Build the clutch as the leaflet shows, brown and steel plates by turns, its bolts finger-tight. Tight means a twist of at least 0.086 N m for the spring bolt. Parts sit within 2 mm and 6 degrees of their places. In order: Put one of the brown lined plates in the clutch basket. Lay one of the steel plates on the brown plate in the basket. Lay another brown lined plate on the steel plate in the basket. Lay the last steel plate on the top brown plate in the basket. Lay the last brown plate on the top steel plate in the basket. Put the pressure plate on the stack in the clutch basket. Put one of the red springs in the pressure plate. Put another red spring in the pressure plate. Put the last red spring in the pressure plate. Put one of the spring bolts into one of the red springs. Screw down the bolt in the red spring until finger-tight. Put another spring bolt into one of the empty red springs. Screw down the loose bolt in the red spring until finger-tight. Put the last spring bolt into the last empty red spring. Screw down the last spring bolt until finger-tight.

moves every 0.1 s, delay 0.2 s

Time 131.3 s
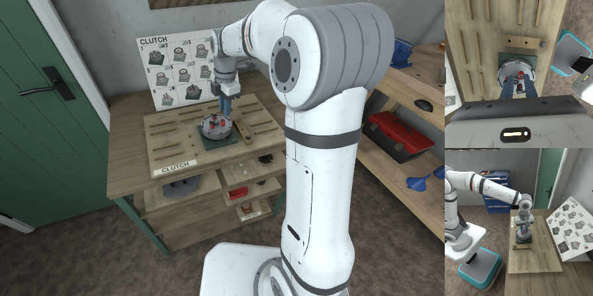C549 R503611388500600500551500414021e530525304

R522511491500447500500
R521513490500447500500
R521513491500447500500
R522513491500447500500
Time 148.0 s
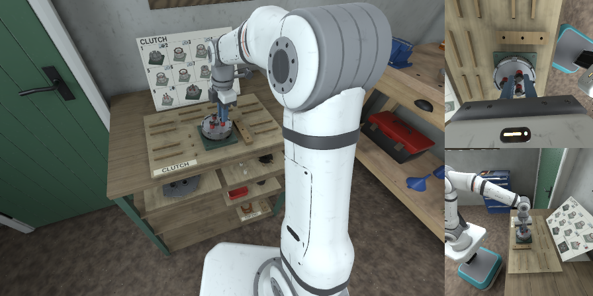C549 R501616386500600500554500416020e529525304

R500500500500436500500
R500500500500436500500
R501500500500437500500
R500500500500437500500
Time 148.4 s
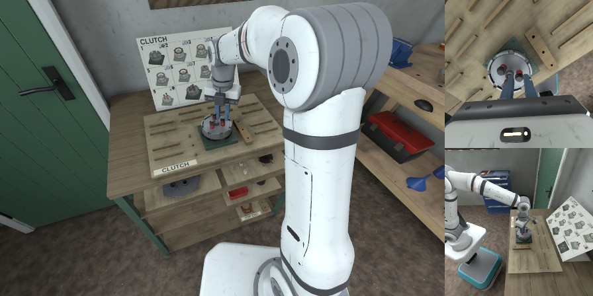C549 R501616386500600500599500487020e530525304

R499500500500436500500
R500500500500436500500
R500499500500436500500
R500499499500437501500
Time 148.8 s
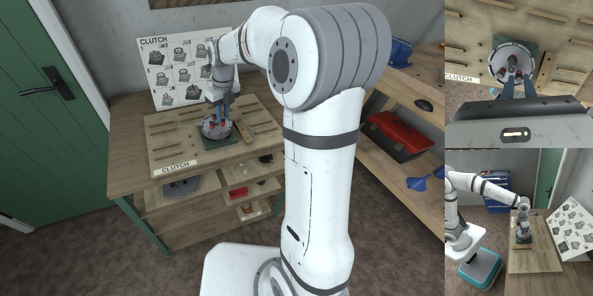C549 R501616386500600500581500559020e529525304

R500500500500437501500
R500500500500437500500
R500500500500436500500
R500500500500436500500
